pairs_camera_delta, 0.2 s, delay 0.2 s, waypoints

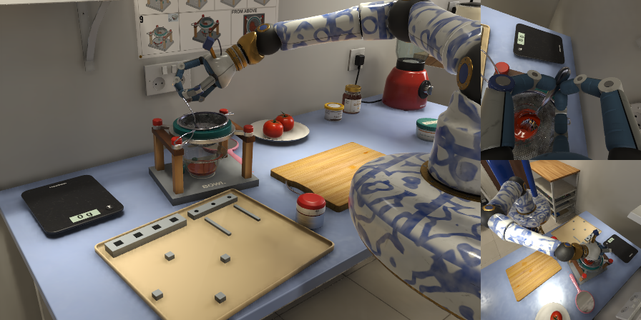R -148 -159 1046, -85 53 -5, -30 -40 87, 7, tips 0 -16 132, 5 5 132, -10 6 131. Base. Camera 526, 1 -91 -42

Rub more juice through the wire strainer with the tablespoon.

position x=-29 y=+6 z=-8 rotation rx=-0.1 ry=-0.1 rz=-0.1 grip=-7 thumb thumb_x=+0 thumb_y=+3 thumb_z=-1 index index_x=-3 index_y=-4 index_z=-3 middle middle_x=+0 middle_y=-1 middle_z=-1 | base forward=+0 left=+0 turn_left=+0.0
